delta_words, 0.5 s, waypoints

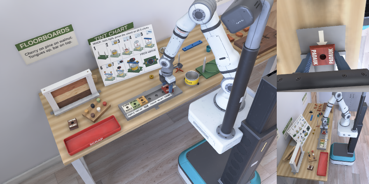R 69 1081 1016, 0 100 0, 49 0 -87, 57. Base. Camera 1119, -8 73 68, 99 10 0

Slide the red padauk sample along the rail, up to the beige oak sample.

R left 83 near 46 tipaway 0 close 10 B500500500
